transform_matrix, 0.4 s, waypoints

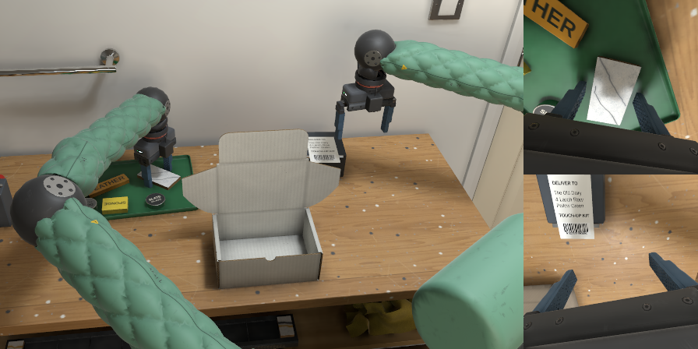R 776 -151 186, 0 0 -100, 0 -100 0, 110. L 943 325 17, 0 0 -100, 69 -73 0, 72. Base. Camera -259 436 952, 75 -24 -62, -29 -96 3
right matrix: 1.000 0.000 -0.003 0.776 0.000 -1.000 -0.002 -0.151 -0.003 0.002 -1.000 0.186; gripper: 0.110
left matrix: 0.726 0.688 0.004 0.943 0.688 -0.726 0.002 0.325 0.004 0.001 -1.000 0.017; gripper: 0.072
base: 0.000 0.000 0.000

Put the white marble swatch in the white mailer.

right matrix: 1.000 0.000 -0.002 0.776 0.000 -1.000 -0.002 -0.152 -0.002 0.002 -1.000 0.186
left matrix: 0.726 0.688 0.002 0.944 0.688 -0.726 0.001 0.325 0.002 0.001 -1.000 0.022; gripper: 0.051
